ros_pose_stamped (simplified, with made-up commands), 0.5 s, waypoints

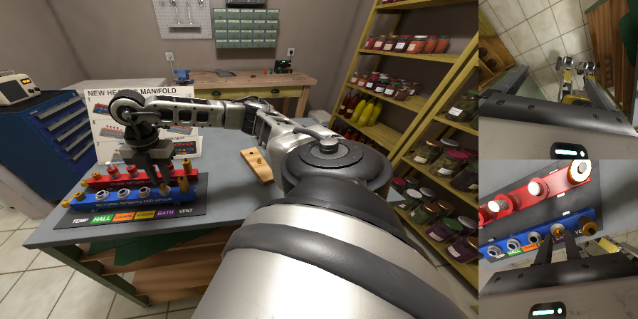R 431 -256 98, 0 0 -100, -88 -47 0, 24. L 305 264 318, 0 0 -100, 0 -100 0, 110. Base. Head -62 38. Camera 81 -76 427, 37 -69 -62, -88 -47 0
right_pose: {position: {x: 0.4311, y: -0.2563, z: 0.0985}, orientation: {x: 0.857, y: -0.516, z: 0.001, w: 0.002}}
right_gripper: {position: 0.0236}
left_pose: {position: {x: 0.3055, y: 0.2644, z: 0.3184}, orientation: {x: -1.000, y: 0.000, z: 0.000, w: 0.000}}
left_gripper: {position: 0.1100}
base: {forward: 0.0000, left: 0.0000, turn_left: 0.000}
head: {pan: -1.081, tilt: 0.669}

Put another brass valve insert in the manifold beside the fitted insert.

right_pose: {position: {x: 0.3844, y: -0.3259, z: 0.1323}, orientation: {x: 0.857, y: -0.516, z: 0.000, w: -0.001}}
right_gripper: {position: 0.0266}
left_pose: {position: {x: 0.3056, y: 0.2641, z: 0.3181}, orientation: {x: -1.000, y: 0.000, z: 0.000, w: 0.000}}
